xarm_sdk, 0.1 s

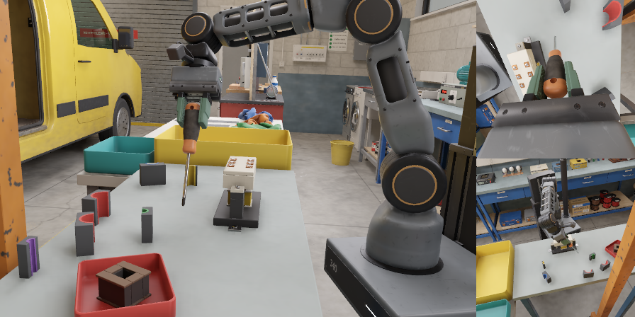R 479 -106 184, 13 45 -88, 95 -32 -3, 31. Base. Camera 535 723 298, -17 -96 -22, -98 17 4
arm.set_servo_cartesian([478.7, -106.2, 183.8, -178.3, -27.9, 70.8])
arm.set_gripper_position(284)
base.move(0.0, 0.0, 0.0)

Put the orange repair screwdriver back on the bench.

arm.set_servo_cartesian([478.7, -112.3, 160.6, -179.3, -30.1, 74.4])
arm.set_gripper_position(0)
